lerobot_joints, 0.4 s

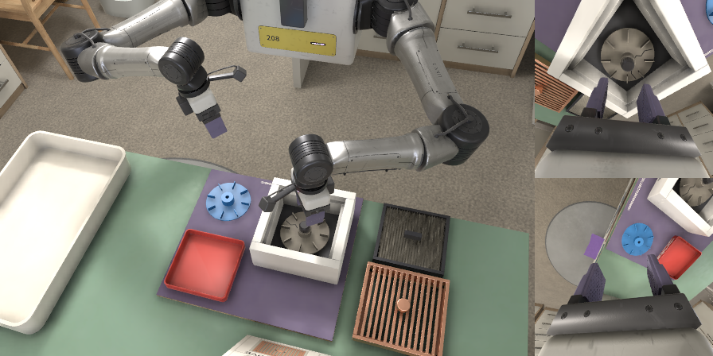R joints 88 40 -70 121 -81 94 -49, 424 -112 230, 2 22 -98, 76 64 16, 66. L joints 80 33 -73 97 -98 101 6, 548 147 140, 2 -1 -100, -83 -56 -1, 47. Torso joints 301. Base. Camera 1107 296 1062, -54 -23 -81, -29 95 -8
{"right_j1.pos": 88.0, "right_j2.pos": 39.9, "right_j3.pos": -69.8, "right_j4.pos": 120.8, "right_j5.pos": -80.5, "right_j6.pos": 94.2, "right_j7.pos": -48.7, "right_grip.pos": 70, "left_j1.pos": 79.8, "left_j2.pos": 33.4, "left_j3.pos": -73.2, "left_j4.pos": 97.1, "left_j5.pos": -97.8, "left_j6.pos": 100.8, "left_j7.pos": 5.5, "left_grip.pos": 50, "t1.pos": 301.0, "forward.pos": 0.0, "left.pos": 0.0, "turn_left.pos": 0.0}

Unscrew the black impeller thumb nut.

{"right_j1.pos": 88.0, "right_j2.pos": 40.0, "right_j3.pos": -69.8, "right_j4.pos": 120.8, "right_j5.pos": -80.5, "right_j6.pos": 94.2, "right_j7.pos": -48.8, "right_grip.pos": 70, "left_j1.pos": 78.8, "left_j2.pos": 31.2, "left_j3.pos": -74.5, "left_j4.pos": 94.9, "left_j5.pos": -98.6, "left_j6.pos": 100.2, "left_j7.pos": 2.7, "left_grip.pos": 50, "t1.pos": 301.1, "forward.pos": 0.1, "left.pos": 0.1, "turn_left.pos": 0.0}
